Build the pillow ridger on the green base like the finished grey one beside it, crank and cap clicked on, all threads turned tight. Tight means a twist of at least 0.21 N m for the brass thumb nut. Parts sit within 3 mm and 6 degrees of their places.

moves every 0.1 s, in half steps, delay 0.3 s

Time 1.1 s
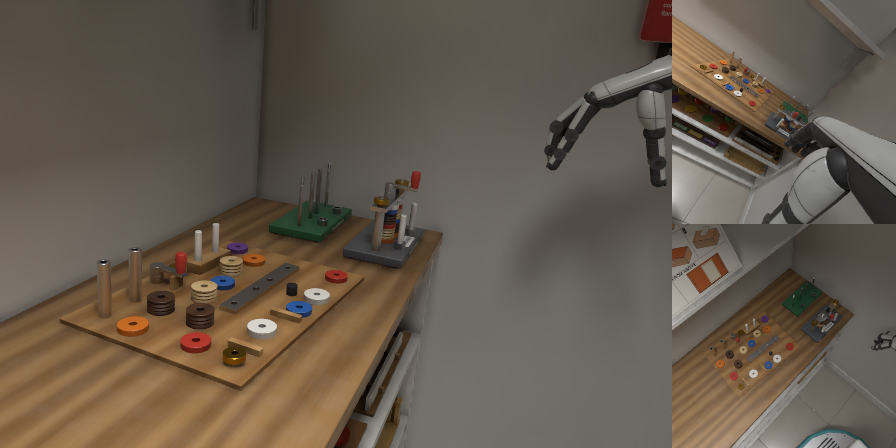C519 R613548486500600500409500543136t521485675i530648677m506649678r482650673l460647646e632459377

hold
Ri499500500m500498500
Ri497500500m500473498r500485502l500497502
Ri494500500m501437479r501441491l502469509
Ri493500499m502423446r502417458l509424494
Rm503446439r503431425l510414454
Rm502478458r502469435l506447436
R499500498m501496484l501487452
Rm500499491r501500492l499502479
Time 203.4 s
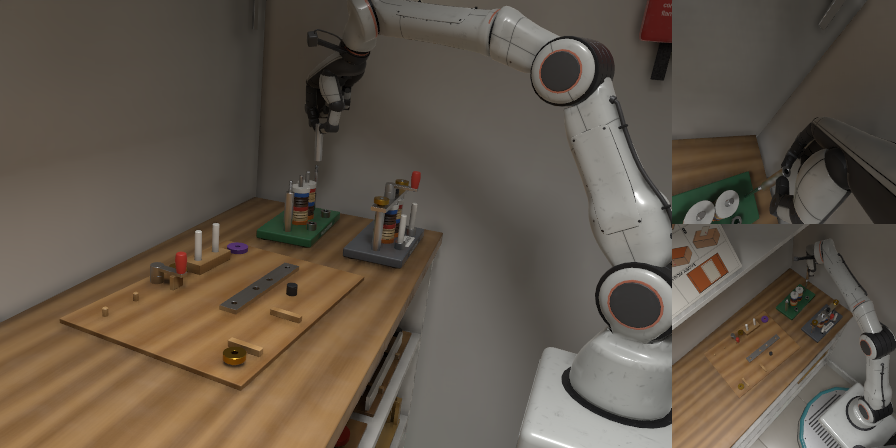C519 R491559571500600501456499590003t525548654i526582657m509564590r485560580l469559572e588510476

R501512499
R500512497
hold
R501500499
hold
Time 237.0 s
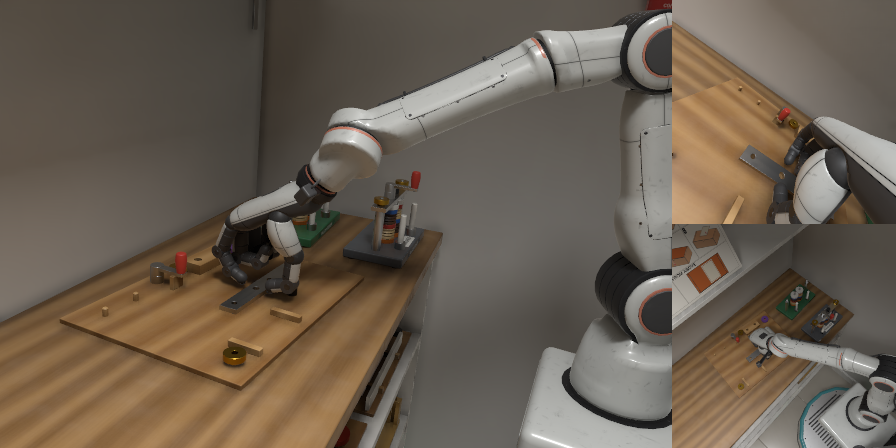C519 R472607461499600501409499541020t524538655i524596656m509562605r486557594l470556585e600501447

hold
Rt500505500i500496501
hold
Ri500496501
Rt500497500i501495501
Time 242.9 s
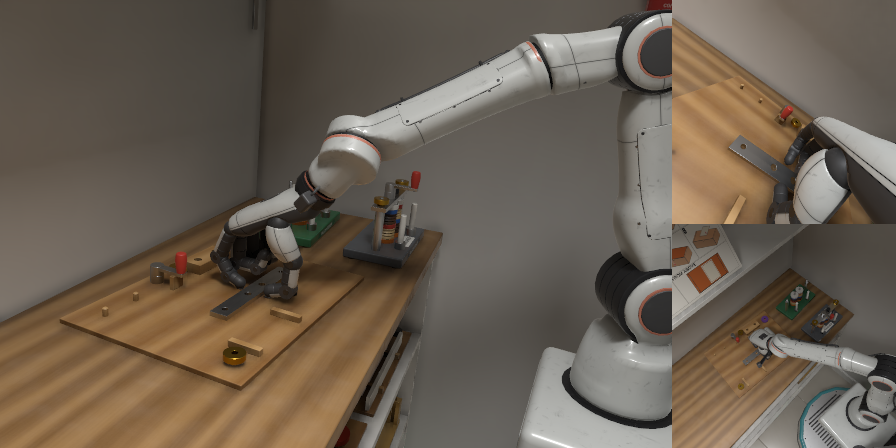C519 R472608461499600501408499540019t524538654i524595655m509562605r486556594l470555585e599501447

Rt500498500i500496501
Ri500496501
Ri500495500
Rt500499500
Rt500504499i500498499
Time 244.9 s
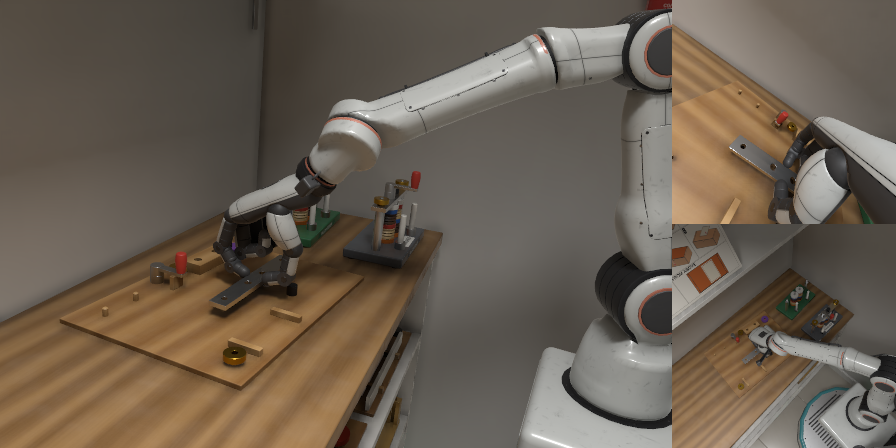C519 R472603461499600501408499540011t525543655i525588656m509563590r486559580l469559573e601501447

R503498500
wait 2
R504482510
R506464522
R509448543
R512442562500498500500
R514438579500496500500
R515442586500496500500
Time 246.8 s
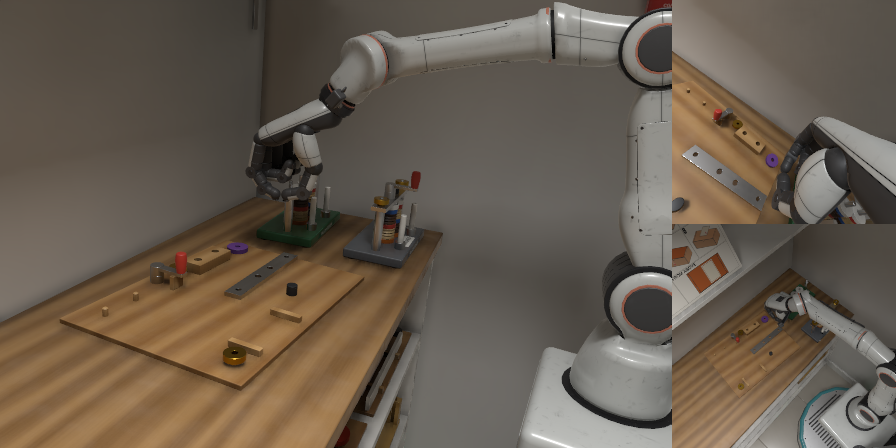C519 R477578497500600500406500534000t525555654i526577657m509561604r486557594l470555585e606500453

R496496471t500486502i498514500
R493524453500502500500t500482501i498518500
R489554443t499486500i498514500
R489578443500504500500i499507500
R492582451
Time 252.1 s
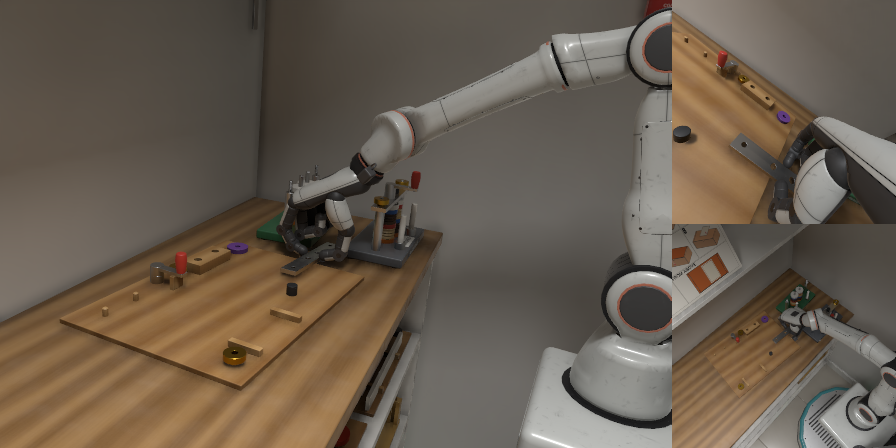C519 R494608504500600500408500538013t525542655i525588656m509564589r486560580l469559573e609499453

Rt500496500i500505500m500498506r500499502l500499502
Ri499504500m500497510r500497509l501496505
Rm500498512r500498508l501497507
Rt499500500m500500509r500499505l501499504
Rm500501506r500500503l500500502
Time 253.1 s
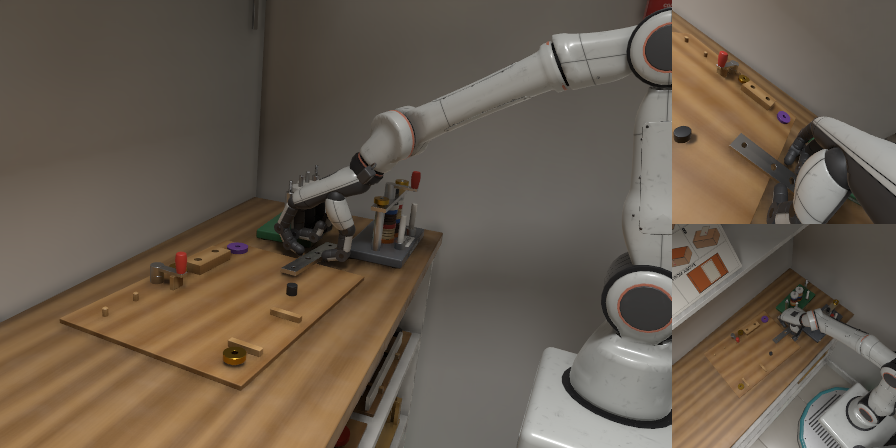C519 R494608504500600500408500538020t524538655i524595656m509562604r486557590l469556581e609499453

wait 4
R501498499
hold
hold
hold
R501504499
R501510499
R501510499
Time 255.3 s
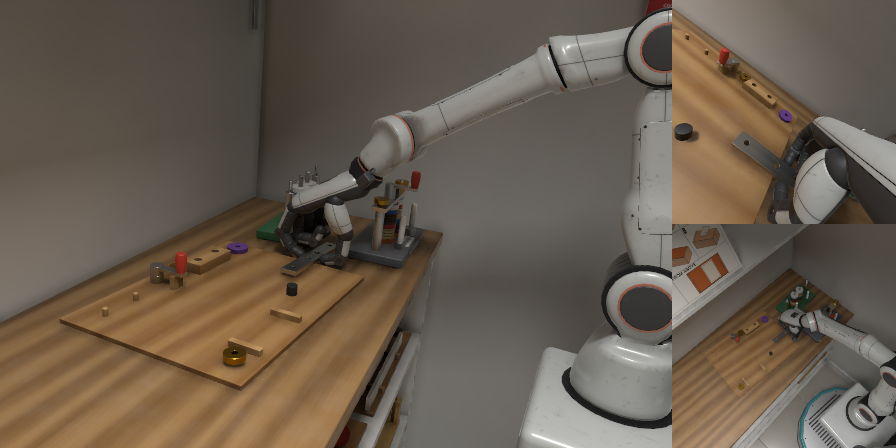C519 R493610503500600500408500538014t524541655i525592656m509562605r486558594l470556584e609500453

Rt502517493i503488492l501500496
R501496499t501517493i502487493m500500495r500500496l501501496
R501478499t501517494i502484493m500500495r500500496l501501496
R501456501r500500496
R499428511500498500500t502517494m500500496r500501496l500501497
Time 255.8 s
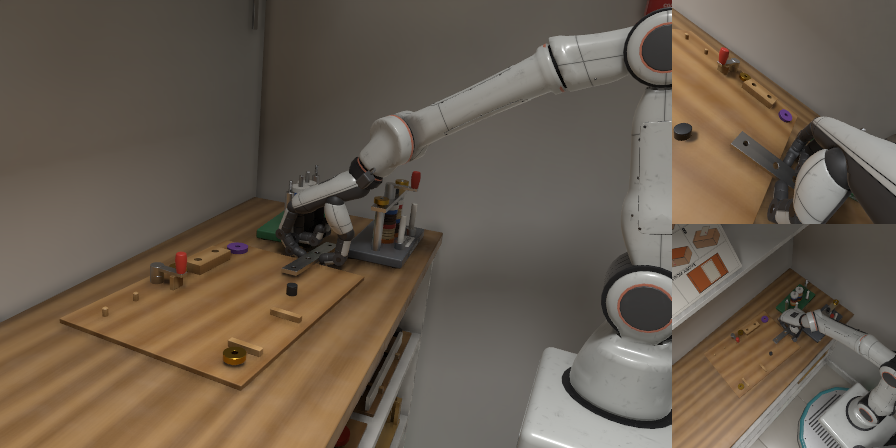C519 R493610504500600500408500538011t525542653i526588655m509562602r486557591l470556582e609500453

R496408522501498499500m500500496r500501496l500501497
R495402539501496499500
R492406558503494497500m500500496r500501496l500501497
R489414572504494499500
R485428580504494499500m500501497r499501497l500501497
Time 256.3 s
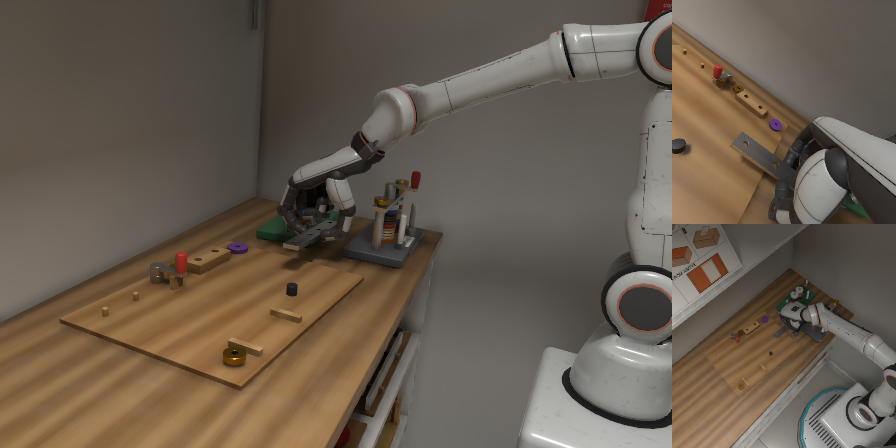C519 R493596506500600501407500537010t524543654i525588656m509562595r486558585l470558576e612499451

R485438588504494499500
R486450595504494499500m500502498r499502498l500501499
R485464601504494499500
R484480597503496500500
R487496579503496500500
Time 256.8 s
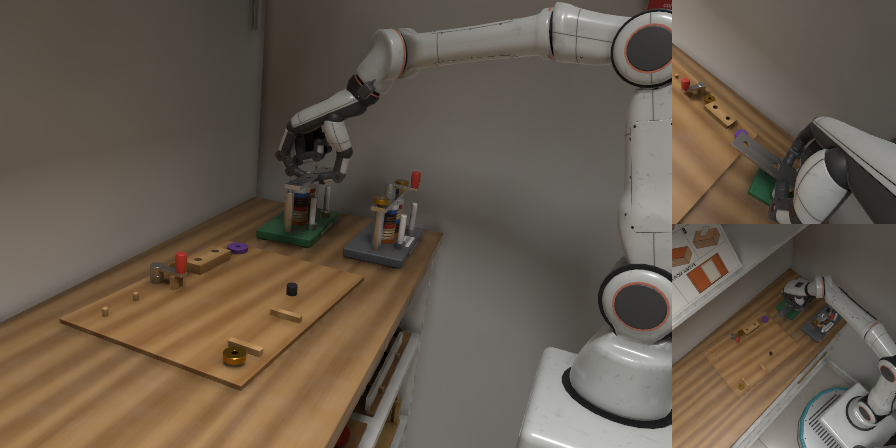C519 R489574526501600504405500532011t524543654i525588656m509563590r486559580l469559572e606501458

R491506559
R497510532
R499508511
R501504501
hold
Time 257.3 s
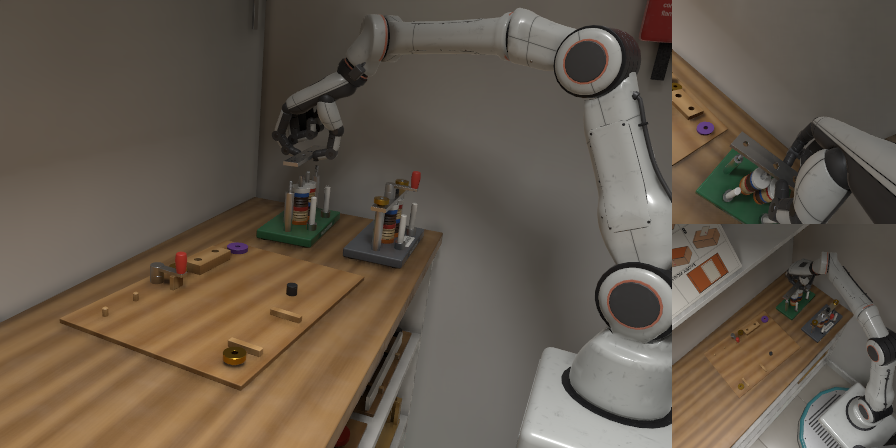C519 R485570549503600506404501527011t524543654i525588656m509564589r485560579l469560572e594507472

hold
hold
hold
hold
hold
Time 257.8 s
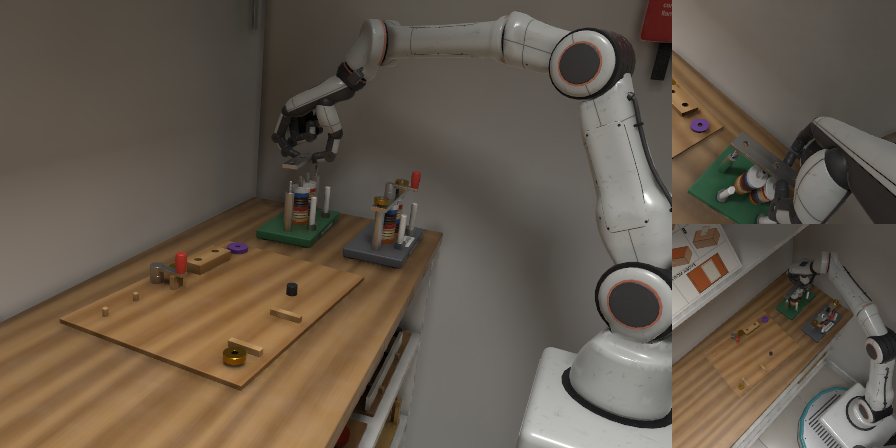C519 R485572551502600507404500528011t524543654i525588656m509564589r485560579l469560572e593507473

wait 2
R501510499
R501524499501502501500
R503528497
R503522497
R501512499499502501500
hold
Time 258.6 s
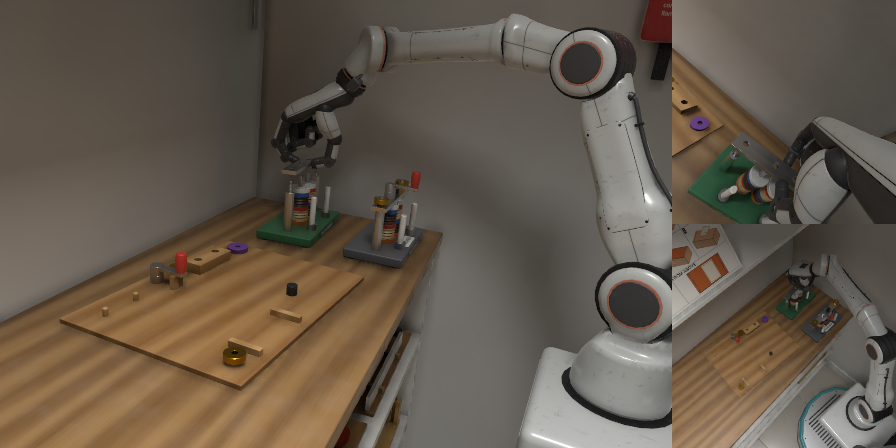C519 R485576551502600507404500528011t524543654i525588656m509564589r485560579l469560572e594507472

hold
hold
hold
hold
hold
R501502499
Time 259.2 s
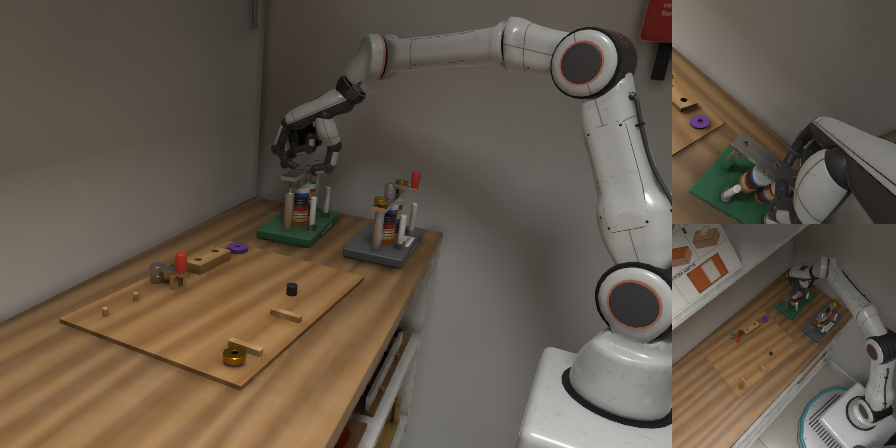C519 R485578551501600506404499529011t524543654i525588656m509564589r485560579l469560572e594507472

R503508497
R503512497500498500500
R501508499
R501504499
R501500499
hold
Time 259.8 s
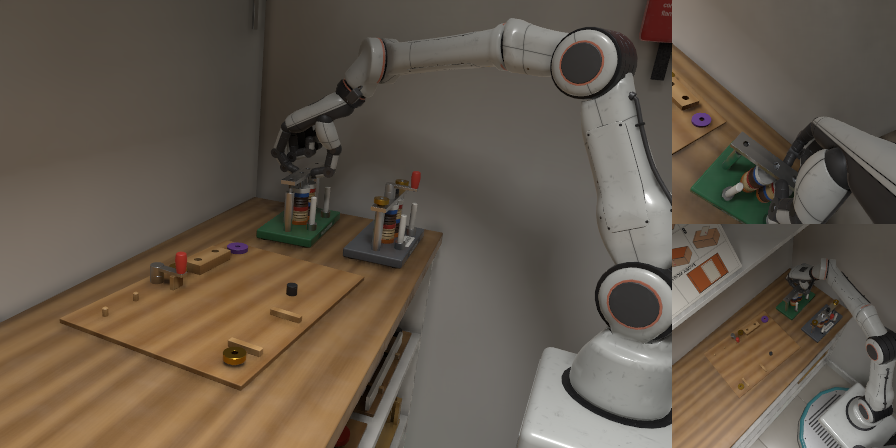C519 R485580551501600507404499529011t524543654i525588656m509564589r485560579l469560572e594507472

hold
R501506499
R501516499
R501518499
R503512500
hold
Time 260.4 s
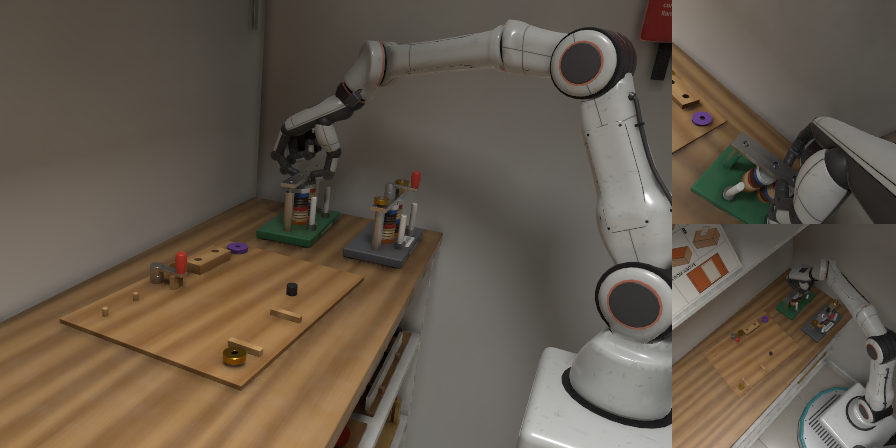C519 R485582551501600507404499529011t524543654i525588656m509564589r485560579l469560572e593507472

R501500499
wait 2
R501498499t502512496i502488495
R501500499t501504499i501496499
Rt500499500i500501500
Rt500499500
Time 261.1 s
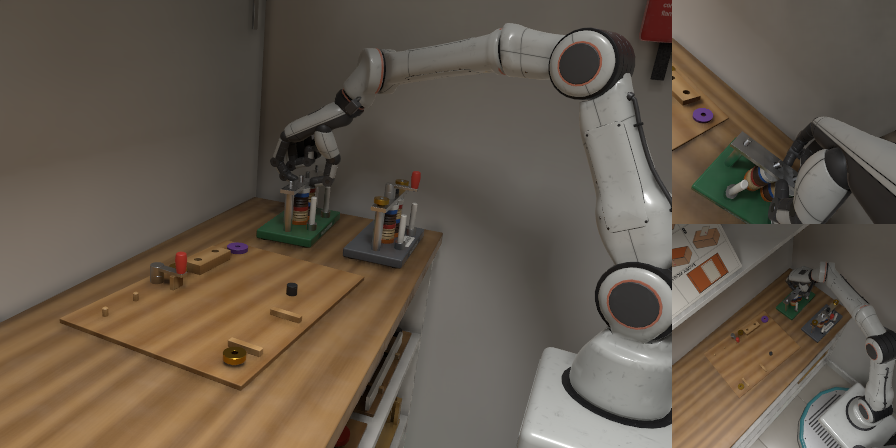C519 R485585551501600507404499529012t524543654i525588656m509564589r485560579l469560572e593507473

Rt500498500i500501500
R501498499t500501500i500499500
R503482497t500498500i500502500
R502464493t499496500i499506500m500498506r500500504l501498504
R499452466t500495500i499507500m500497510r500498505l500498504
R497456436t500498500i499504500m500497511r500497510l501497508
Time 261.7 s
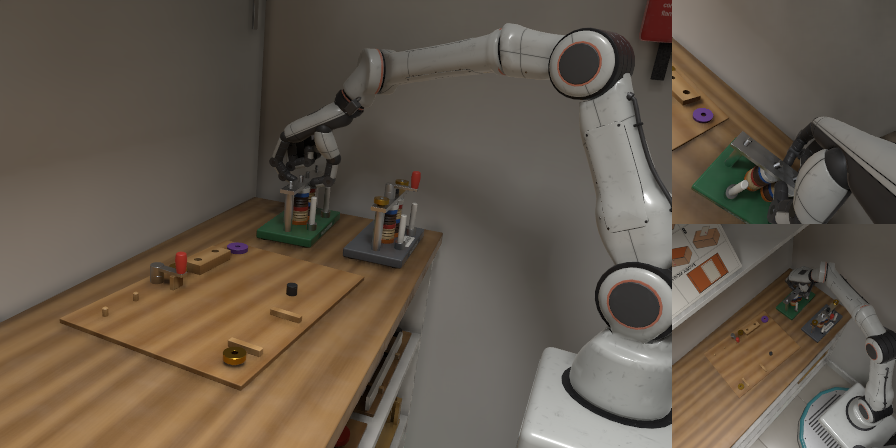C519 R485585551501600506404499529015t524540654i525590656m509564589r485560579l469560572e593507473

R493464410500502500500m500500509l500499505
R493478399t500501500i500499500m500501506r500500505l500501504
R492492395r500500503l501500502
R492498392497500500500m499500502r500500503l501500502
R492502392497502500500
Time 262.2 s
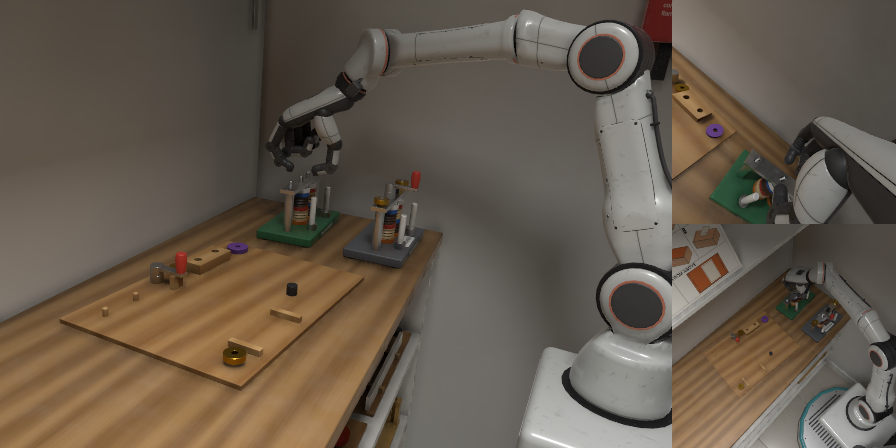C519 R484574535501600507404499529021t524537654i524596656m509561602r485557590l469557580e600503462

R494506393m500500501r500500502l500499502
R493510396497502500500
R493512396l501499501
R492514395l501499501
R492516395496500501500
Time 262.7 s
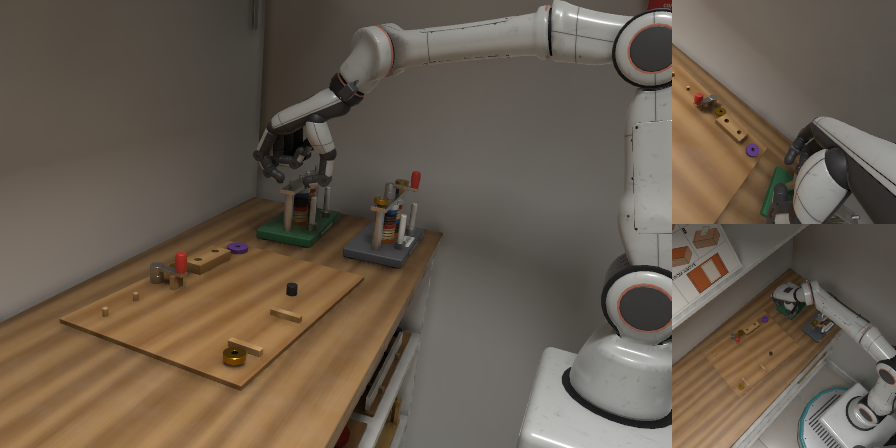C519 R482575509501600506405499531020t524537654i524596656m509561605r486557593l469557583e606500454

R493518396496502501500
R493520399
R493520396497502500500
R493520396496502501500
R493522399
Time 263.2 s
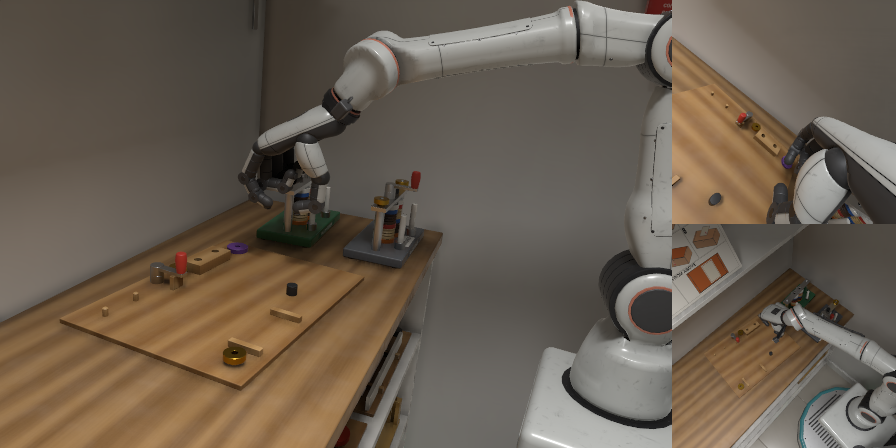C519 R479579479501600504405499533020t524537654i524596656m509562605r486557594l470555584e612499448

R492526398497500500500
R493526399497502500500
R493528399496502501500
R492528400
R493528402497500500500
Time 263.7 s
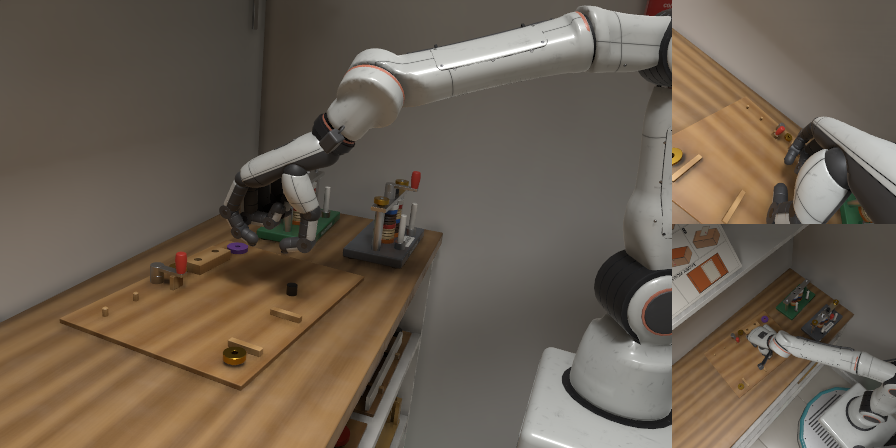C519 R477586451500600503406499534020t524537654i524596656m509562605r486557594l470555584e611499446

R493530405497500500500
R494532409
R496528429497500500500
R497520449
R500514473
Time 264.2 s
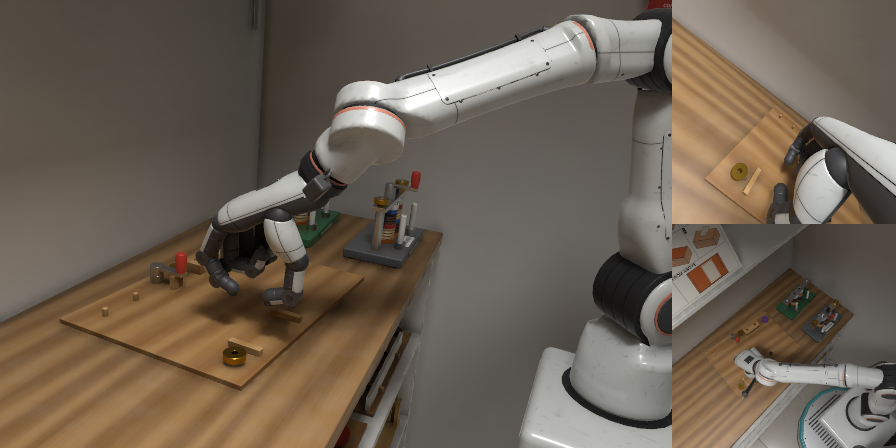C519 R475594422500600502406500535020t524537654i524596656m509562605r486557594l470555584e603500441

R501510489
hold
R503500500499500501500
hold
hold
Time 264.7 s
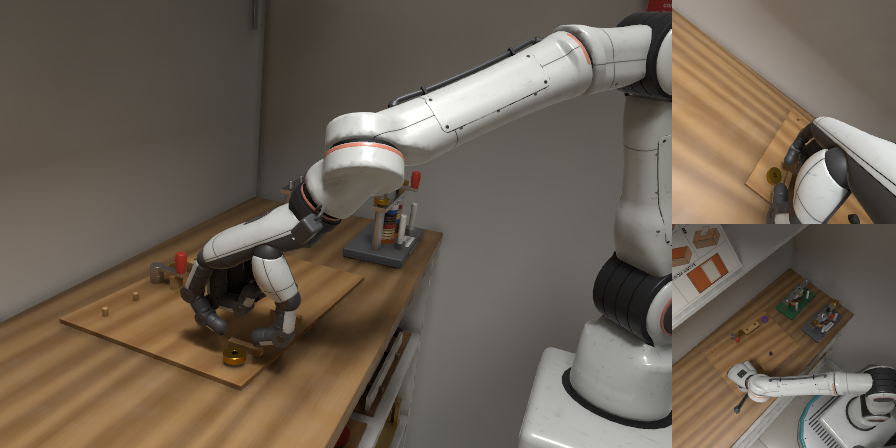C519 R474600410500600501407500536020t524537654i524596656m509562605r486557594l470555584e598502437

hold
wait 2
R497508500
R493516498
R494524500
R501526501
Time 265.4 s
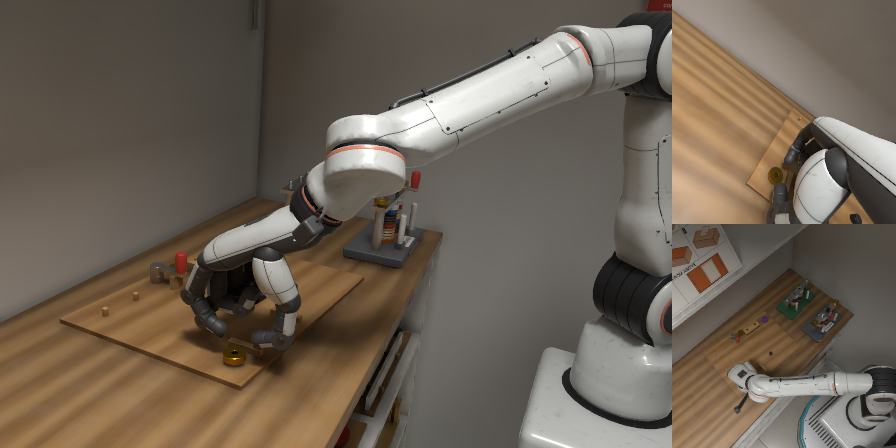C519 R474601409500600500407500536020t524537654i524596656m509562605r486557594l470555584e597502437

R504522502
R501514501
R501506501
hold
hold
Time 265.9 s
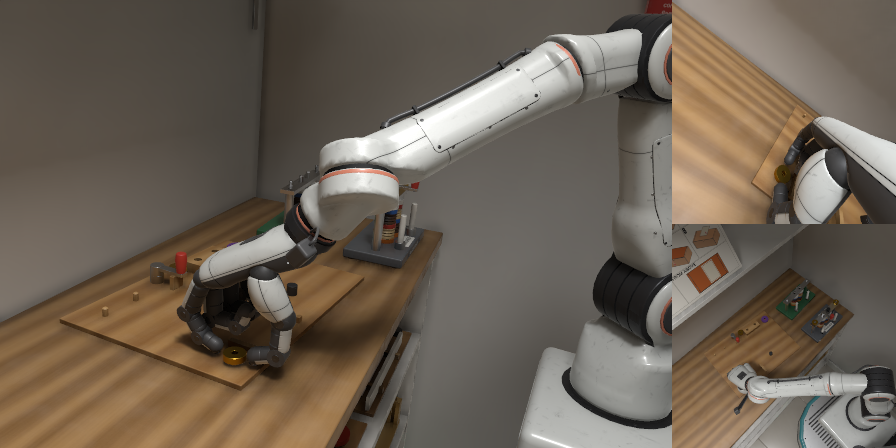C519 R473607409500600500407500536020t524537654i524596656m509562605r486557594l470555584e595503436

Rt501505500i501496500
hold
Ri500496500
Rt500502500i500496500
Ri500496501
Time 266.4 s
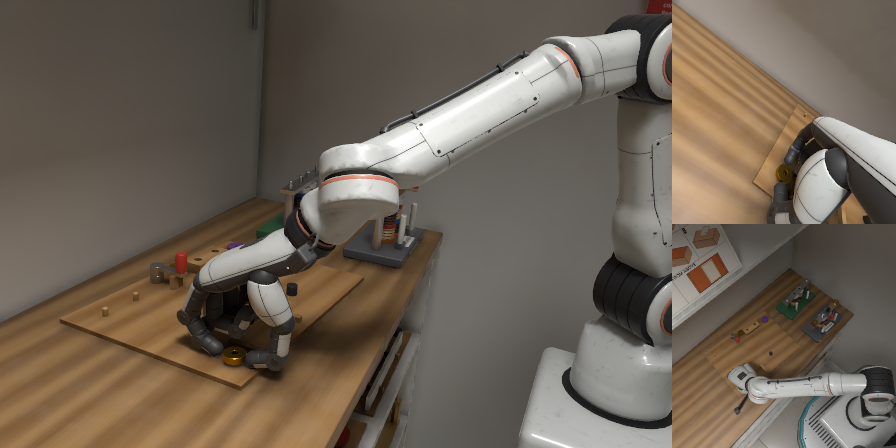C519 R473608409500600500407500536015t524541655i525593656m509562605r486557594l470555584e595503436

Rt500497500i500500501
Rt500500499i500499499m500500499r500500499l501501499
Rt500504498i501496498m500500495r500500496l501501496
Rt500509497i501492497
Rm500500495r500500496l501501496
R501490501t501507498m500500495r500500496l501501496
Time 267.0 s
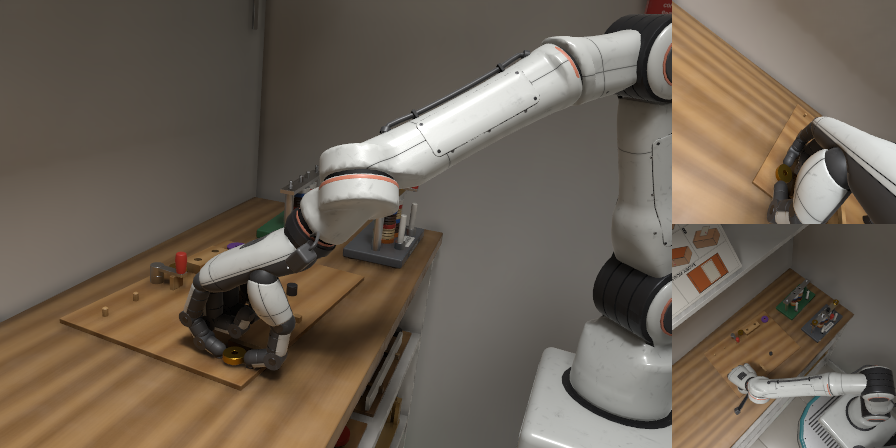C519 R473608409500600500407500536014t525541654i525590656m509562605r486557593l470556584e595503436

R501474507r500501496
R503458527m500500496r500501496l500501497
R505446554m500500496r500501496l500501497
R505444578
R507446593499498499500m500500496r500501496l500501497
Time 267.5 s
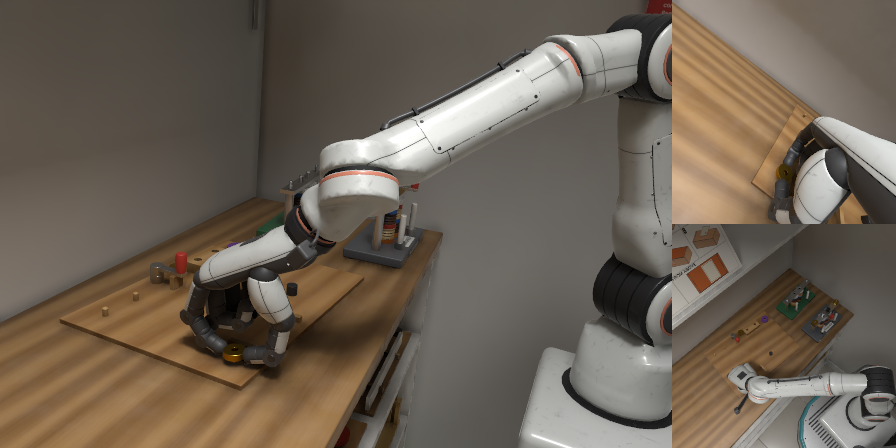C519 R473606410500600501407500536011t525543654i525589656m509562597r486557587l470557578e595503437

R508452600
R508456600500498500500m500501497r500501497l500501498
R508458602
R508462602501498501500m500502499r499502499
R508464605
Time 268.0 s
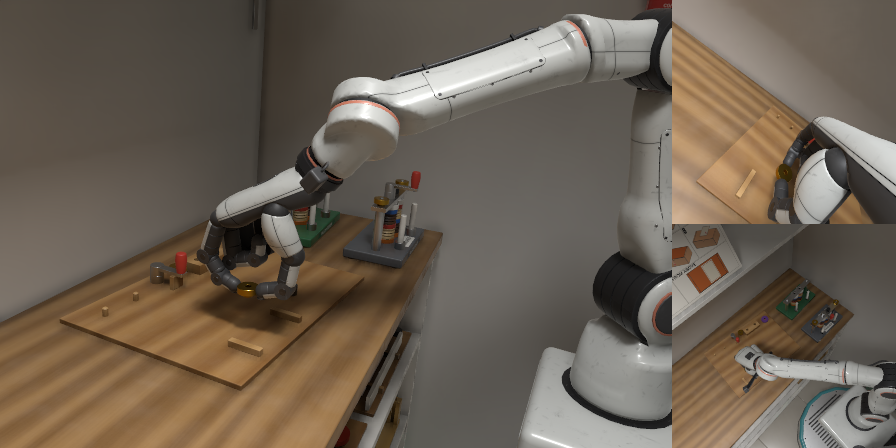C519 R474591433500600500406500534011t525543654i525589656m509562591r486559581l469559573e606500444

R508466605501498499500
R508468608501498499500
R507472604500498500500
R508474605503498500500
R509474610503498500500
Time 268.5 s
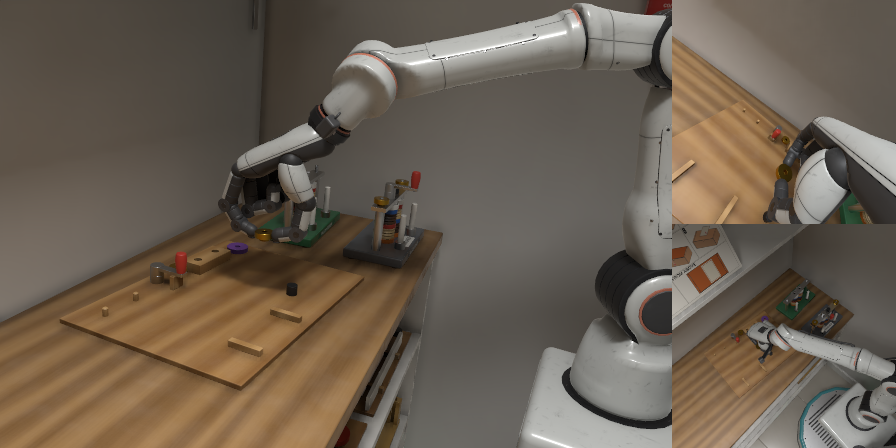C519 R475582459500600499405500532012t525543654i525589656m509564589r486560580l469559572e610499447

R509478607
R508480608501498501500
R508484608
R509486610501498499500
R511490608501498499500
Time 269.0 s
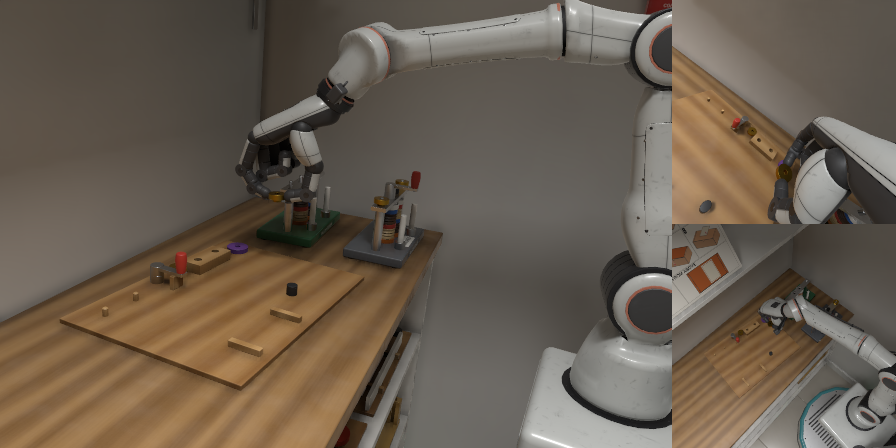C519 R477575489500600500405500530012t525543654i525589656m509564589r485560580l469559572e607500451

R509494607501498501500
R507500590
R506504573
R504508547
R503508521
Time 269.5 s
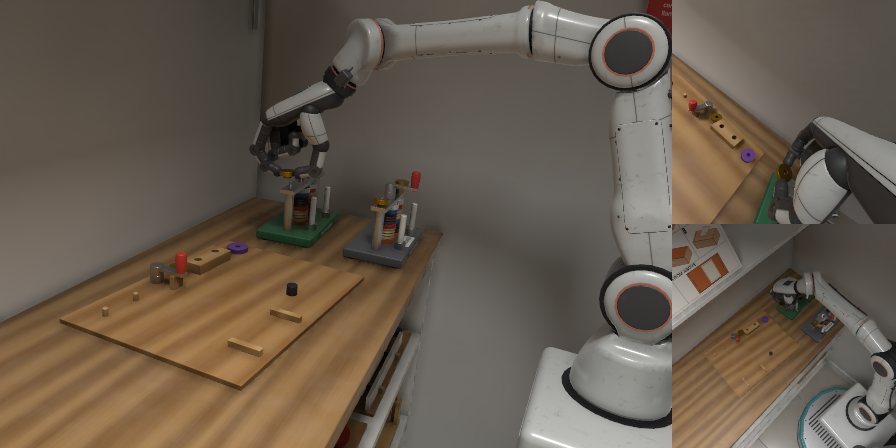C519 R479572521500600499404500528012t525543654i525589656m509564589r485560580l469559572e598503462

R502504509
hold
hold
hold
hold
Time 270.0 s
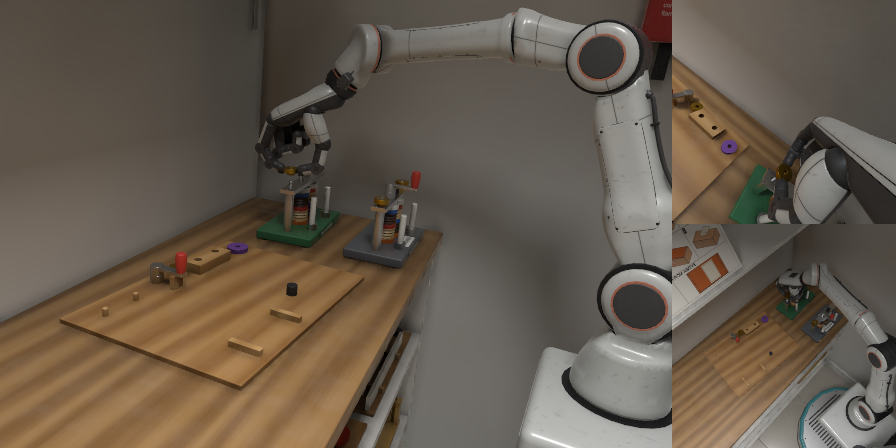C519 R479574531500600500404500528012t525543654i525589656m509564589r485560580l469559572e596504465

hold
hold
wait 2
R504506499
R504512496503500500500
R504512496
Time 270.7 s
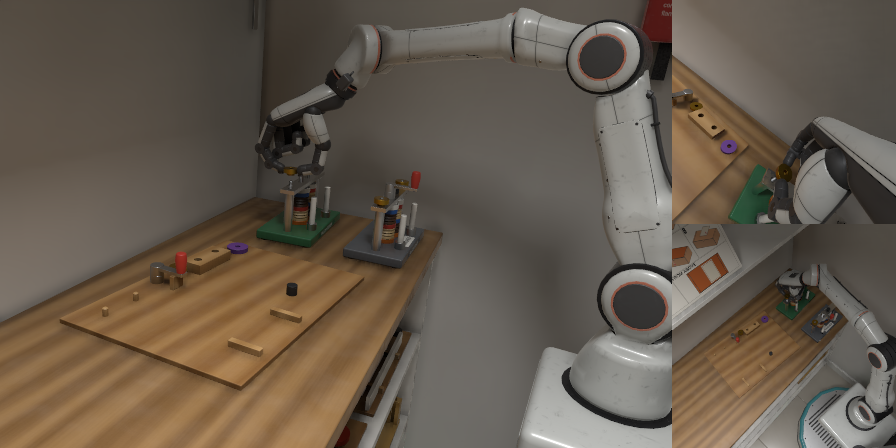C519 R479574530500600500404500528012t525543654i525589656m509564589r485560580l469559572e596504465

R503510497
R501510501
R503512500
R504512499
R503512500
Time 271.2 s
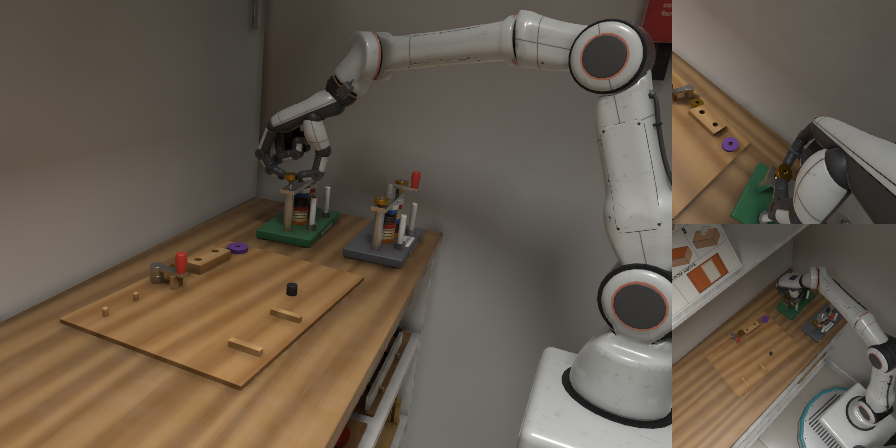C519 R479578530500600501404499528012t525543654i525589656m509564589r485560580l469559572e596504465

hold
R501502499
hold
hold
R501500499500504500500
R501500499500510500500t500507498i501493497r500501499
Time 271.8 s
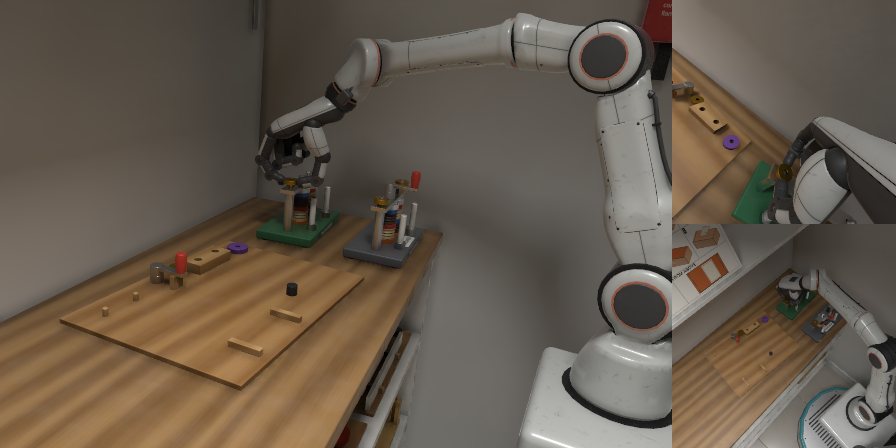C519 R479580530500600502404499528012t525543654i525588655m509564589r485560580l469559572e596504465

R503500500500526500500
R504500499500540500500
R503500497501544499500
R504500499501546499500
R504500499501550501500
R503500497501552501500
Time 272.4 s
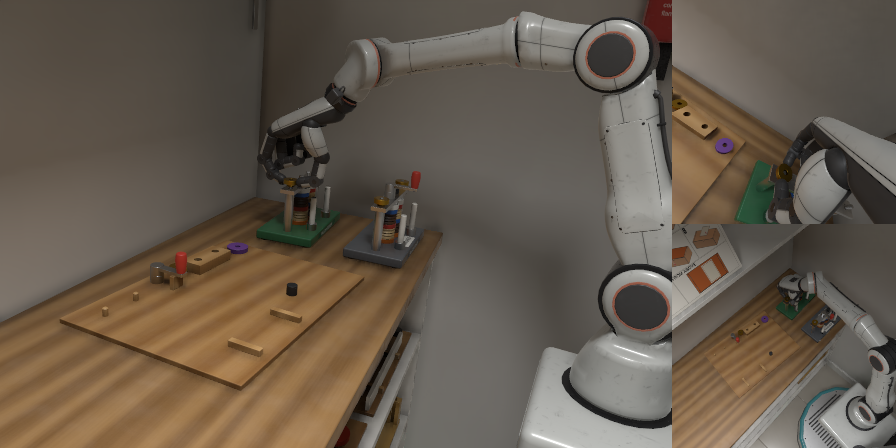C519 R479580530500600501411499545012t524543654i525588655m509564589r486561580l469559572e597503462

R503500497501558499500
R504500499501568499500
R503498497501580499500
R501498499501584499500t501505498i501495498
R501500499501558499500t500502499i500498499
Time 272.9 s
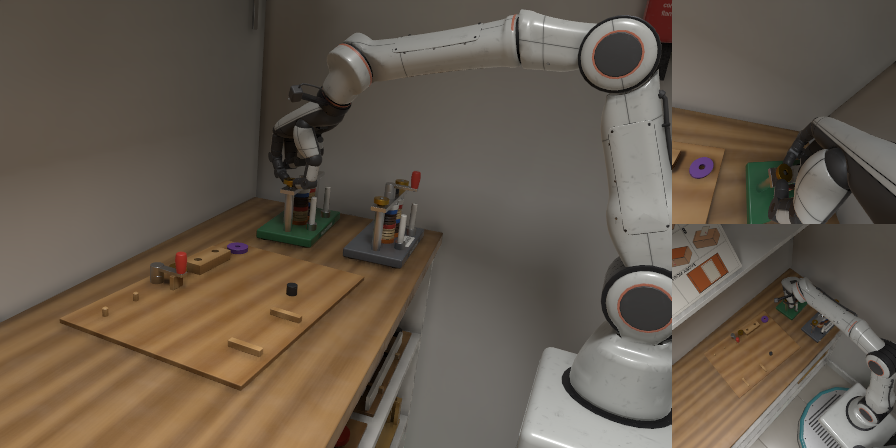C519 R480580530499600500443499582012t524543654i525588655m509564589r486561580l469559572e596503459

R501500499501526499500t500500499i500501500
R503498500500508497500t500499500i500502500
Rt501499500i500502500
Rt500498500i499502500
Rt500498500
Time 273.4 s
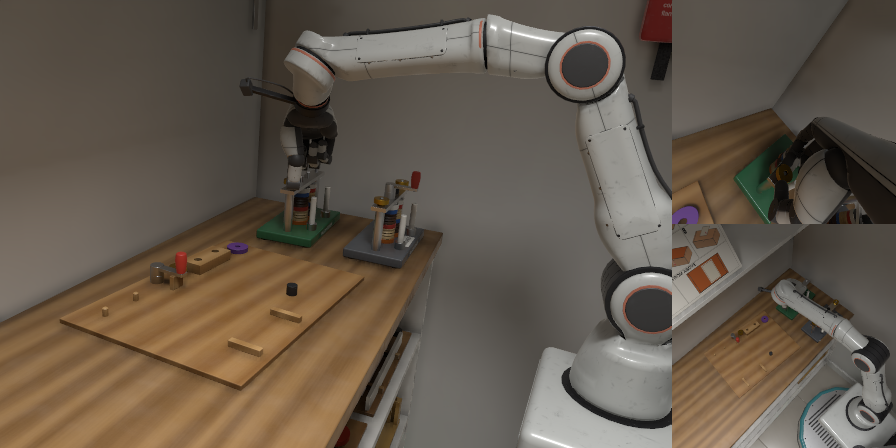C519 R480580529498600502496498600013t524542654i525589655m509564589r486561580l469559572e585508460

Ri500501500
R503498500500496500500i500501500m500500501r500500501l500500501
R503496500500486500500i500502500m500499507r500500504l500499502
R501496501499454499500m500497510r500499506l501497507
R501496501499424499500i500501501m500498511r500497510l501498504
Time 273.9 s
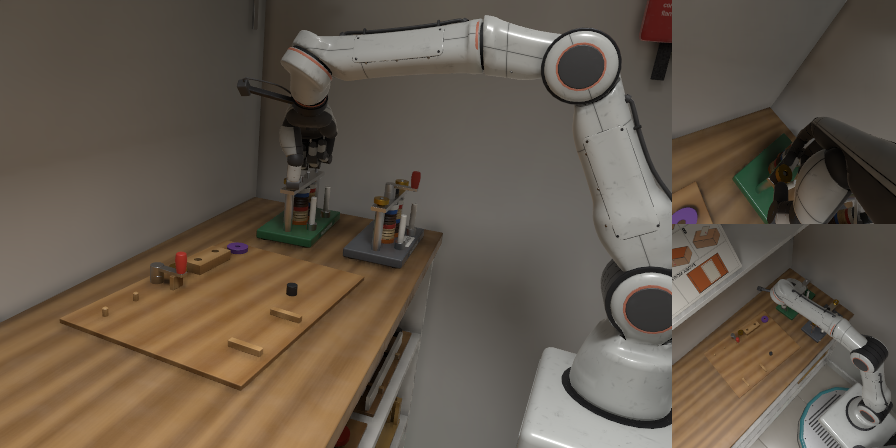C519 R480580529500600502497498600018t524539654i525592656m509564589r486561580l469559572e584508460

R501496501500418500500i500501501m500500508l501498507
R501496501500426503500m500501505r500499503l501499506
R501496501500438503500m500500503r500500503
R501496501500444503500t501501501
R501496501499448501500l500500501
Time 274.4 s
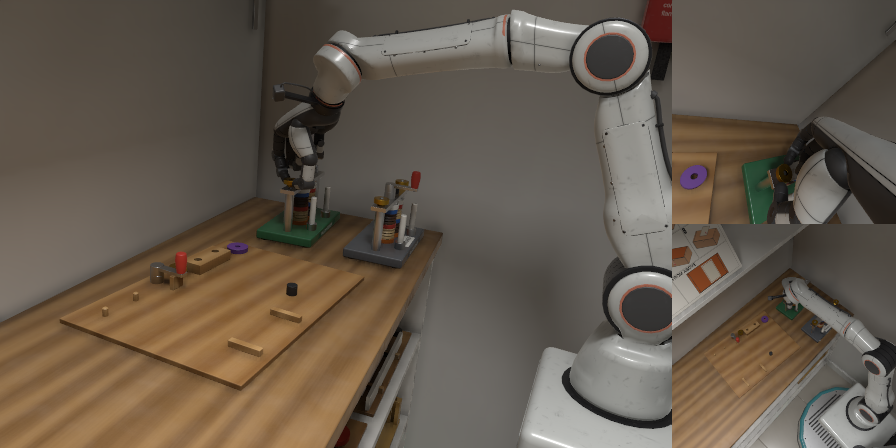C519 R480580530502600502440500580018t524538654i525594657m509562603r486558590l470556582e595504460

R501498501499450501500r500499502l500500501
R501498501497450503500
R501498501497448503500
R500496500499446501500
R500498500499442501500
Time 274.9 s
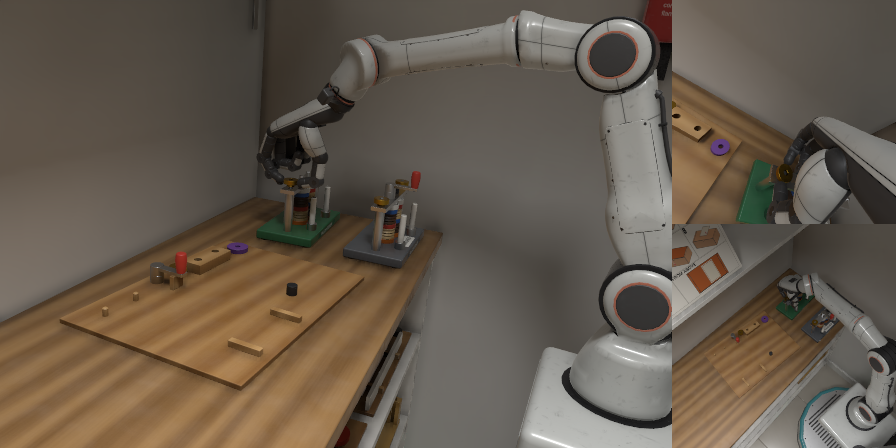C519 R479580530501600502411500545017t525539655i525594657m509562605r486557593l469556584e597503462

R500496500497438500500
R500498500497434500500
R499498499497428500500
R499498499497422500500
R500498497496422498500
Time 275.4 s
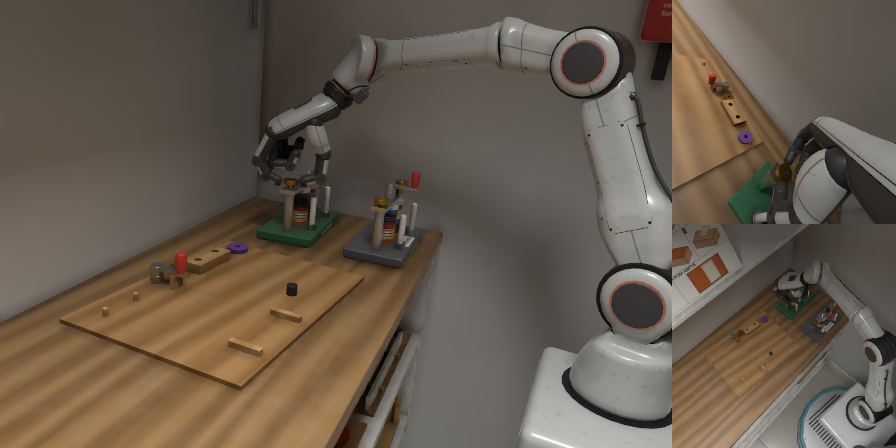C519 R479580530500600503401501485017t525539655i525594657m509562605r486557594l470556585e590508473

R501500499496430498500
R500500497497434497500
R500500497497452497500
R500500497496474496500
R503498497497490497500
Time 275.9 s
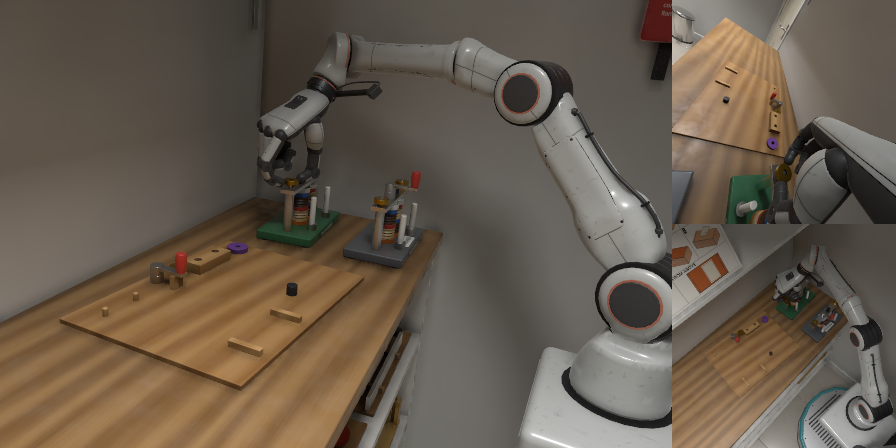C519 R478580530498600503434501425017t525539655i525594657m509562605r486557594l470556585e575525488

hold
hold
hold
R503498497t500503500i500496500
R504498496t500504500i500495500
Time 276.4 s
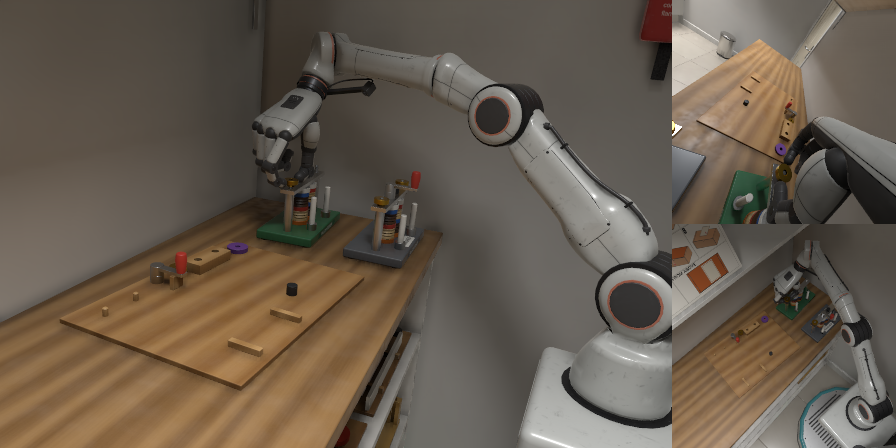C519 R478580530499600502444501417017t525539655i525594657m509562605r486557594l470556585e570531492

Rt500504500i500495500
Rt500498500i501495500
R500498497500504500500t500500499i500498499r500500499
R501498499500514500500t501504498i501496498m500500497r500501496l501500497
R503498500500534500500t501509497i501494497m500500495r500500496l501501496
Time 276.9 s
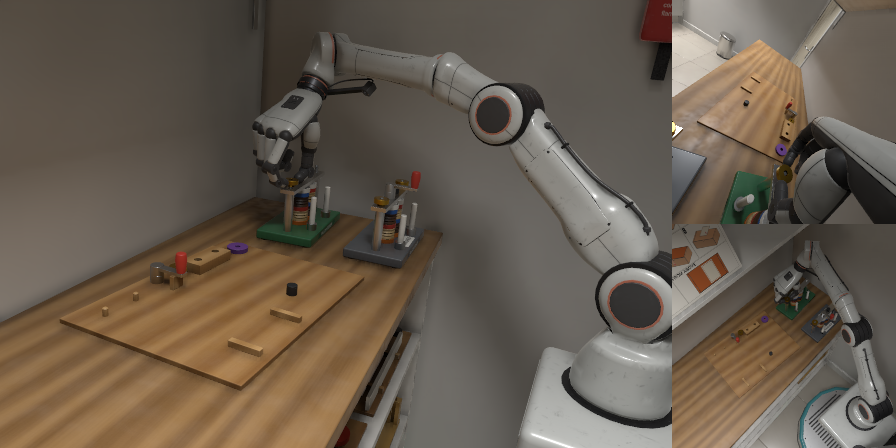C519 R479580529500600502444501417013t524542655i525590657m509561605r486557594l470556585e570530491

R503498500501552501500i501494497r500500496
R503496500503566503500t501509497i501492497m500500495r500500496l501501496
R503496500501576504500m500500496r500500496
R504496502501580504500m500500496r500501496l501501497
R506496500503576503500m500500496r500501496l500501497
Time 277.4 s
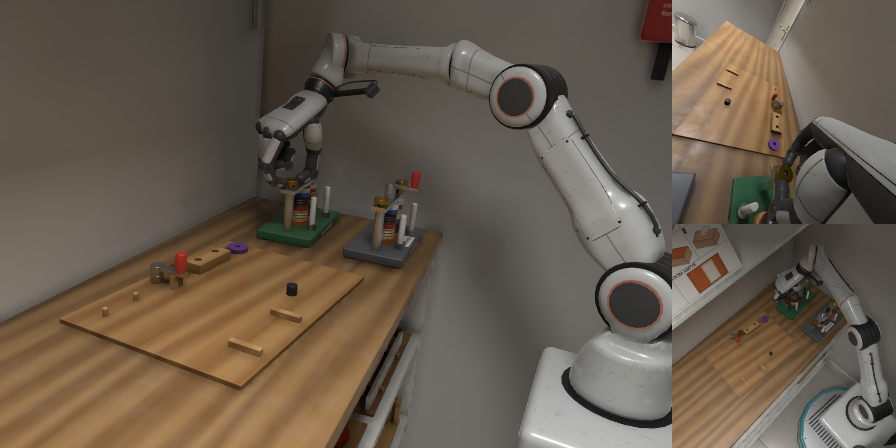C519 R479580529501600501417502444011t524542654i525588656m509562599r486557589l470557580e580518483

R504496499505570503500m500500496r500501496l500501497
R504496499505566503500m500500496r499501496l500501497
R504496499503560503500m500501496r499501497l500501497
R504498499504556502500
R504498499504552502500t502507498m500502498r500502498l500501498
